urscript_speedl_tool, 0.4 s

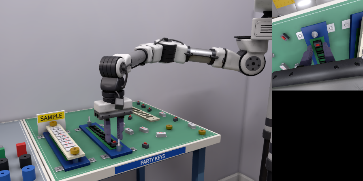R -72 324 760, -1 100 1, -87 0 -50, 30. Base. Camera 1186, 0 22 98, 100 1 0

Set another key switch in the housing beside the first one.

speedl(in_tool([-0.156, -0.121, -0.021, 0.00, 0.06, 0.69]), a=5)
rq_move(179)
set_base([0.000, 0.000, 0.000])
